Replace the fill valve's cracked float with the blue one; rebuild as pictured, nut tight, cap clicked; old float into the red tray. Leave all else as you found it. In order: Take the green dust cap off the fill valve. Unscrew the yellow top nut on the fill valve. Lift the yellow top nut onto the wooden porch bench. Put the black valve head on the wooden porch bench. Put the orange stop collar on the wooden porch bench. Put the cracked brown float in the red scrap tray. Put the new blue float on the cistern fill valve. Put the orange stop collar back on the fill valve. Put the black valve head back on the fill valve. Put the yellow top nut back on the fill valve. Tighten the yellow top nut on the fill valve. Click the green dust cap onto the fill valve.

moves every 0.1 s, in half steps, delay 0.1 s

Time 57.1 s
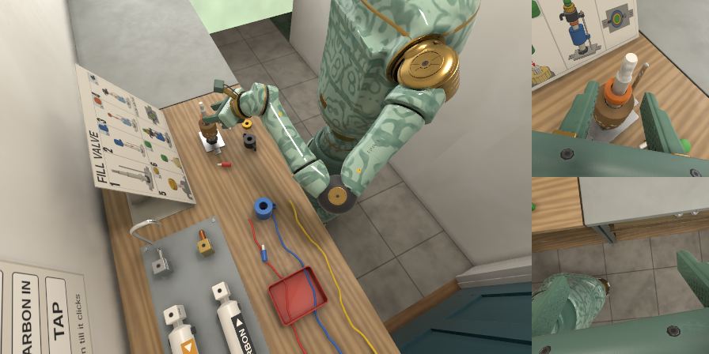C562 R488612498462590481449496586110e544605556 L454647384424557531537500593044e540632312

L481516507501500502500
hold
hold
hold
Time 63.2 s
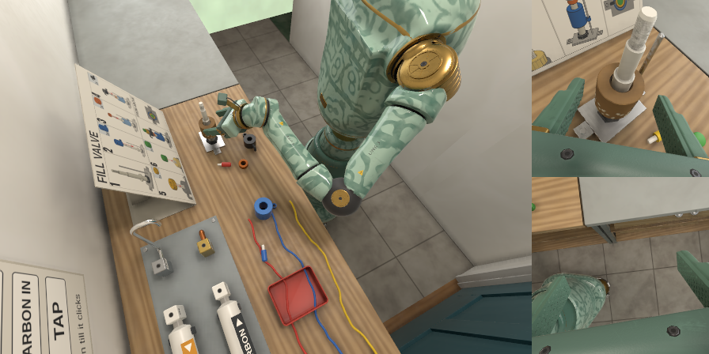C562 R487612498462590481449497586110e544605556 L455657383424557531538500593072e544635311

L470524512
L478518509500500500500
L487508506
hold
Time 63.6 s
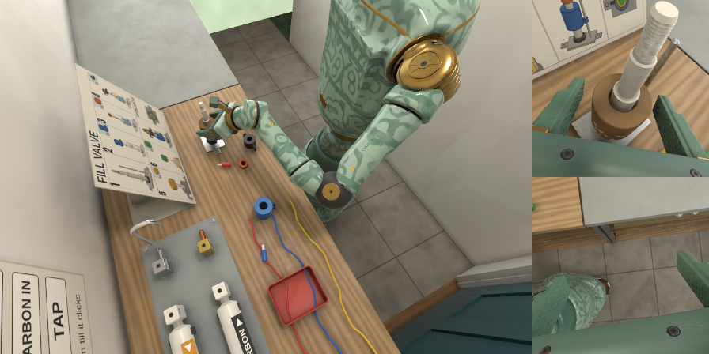C562 R487612498462590481449496586110e544605556 L449662386424557530537500593072e541637316

hold
L502498499500500500460
L502500499500500500460
L500500500500500500460
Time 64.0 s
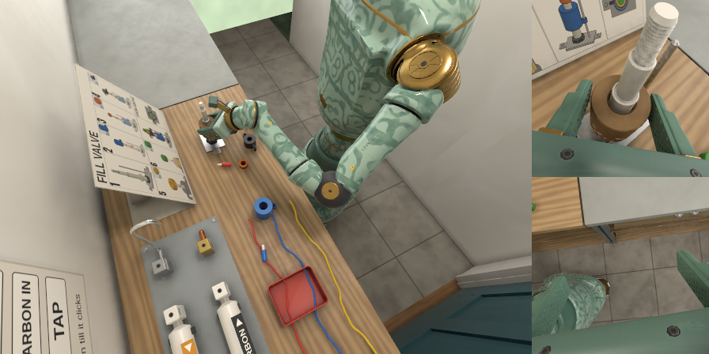C562 R487612498462590481449497586110e544605556 L448662386424557531537500593053e540637317

L500500500500500500490
L500500500500500500490
L500500500500500500490
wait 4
L502478499
L502456499
L500432500
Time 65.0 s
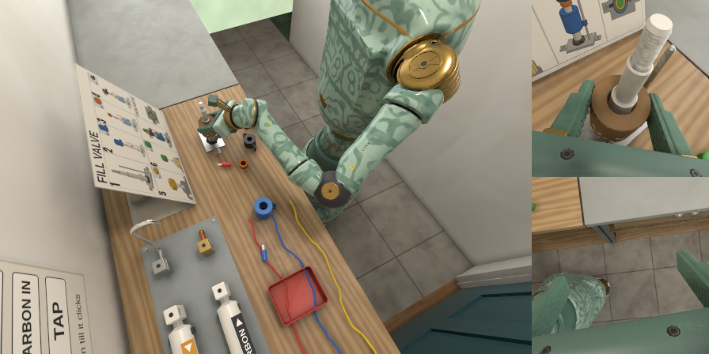C562 R487612498462590481449497586110e544605556 L449659386424557530537500593053e540636317

L501420502
L503414501
L503412501e476464496
L502412499
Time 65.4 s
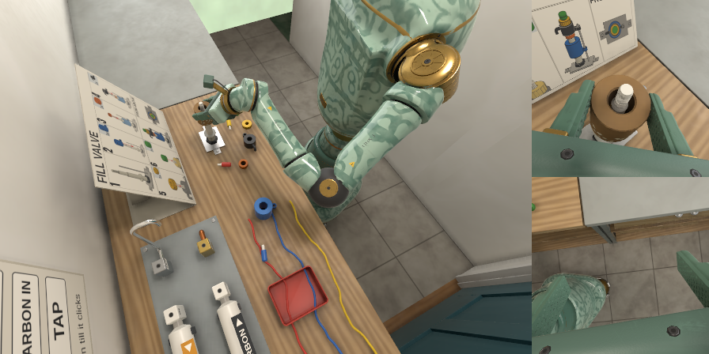C562 R487612498462590481449497586110e544605556 L449643386424557530537500593053e536629314

L503416498
L513426483500494500500
L526444462500488500500
L541468434500480500500
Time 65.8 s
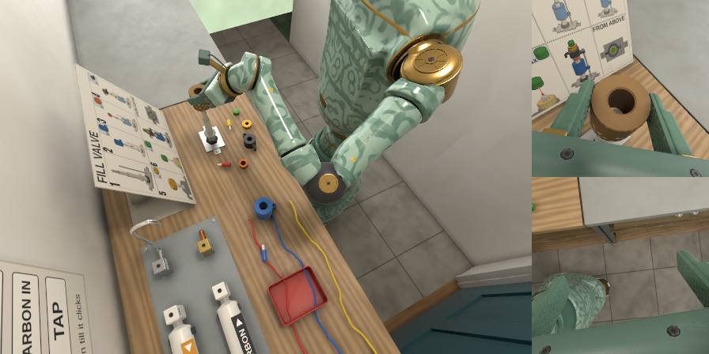C562 R487612498462590481449497586110e544605556 L450626384423557528535500594053e532620313

L554486414500474500500
L561500405500470500500
L560504403499470498500
L560512403499470498500
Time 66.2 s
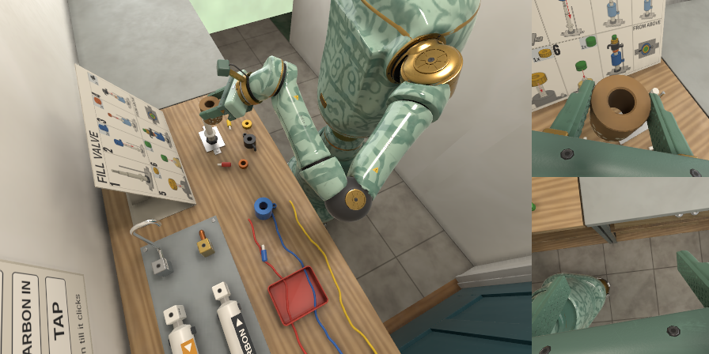C562 R487612498462590481449497586110e544605556 L461623366419556514516500599053e542617302

L561518405499468498500e578496455
L560524403500468500500
L557528403500468500500
L551532401499466498500
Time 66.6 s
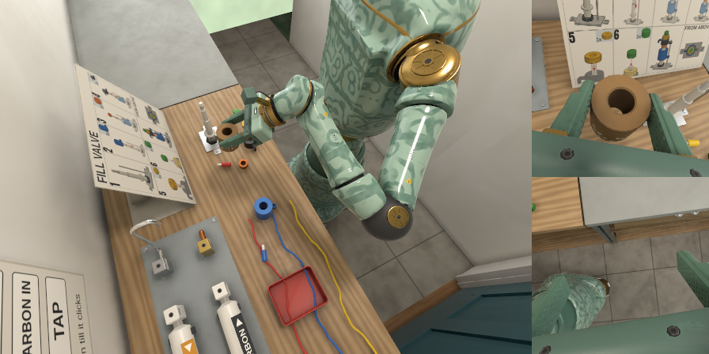C562 R487612498462590481449497586110e544605556 L474627345418557495494500600053e558615293

L546536400499466498500
L543538400500468500500
L546538400500470500500
L552536403500470500500
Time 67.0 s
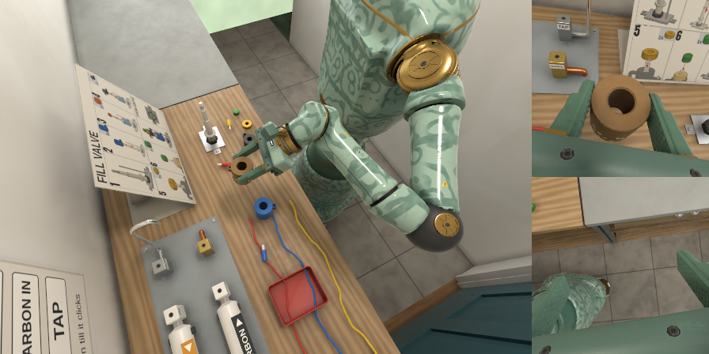C562 R487612498462590481449497586110e544605556 L483634324421557476471500596053e576610287

L556536405499470498500
L561536409499470498500
L564536414500470500500
L572536419500470500500
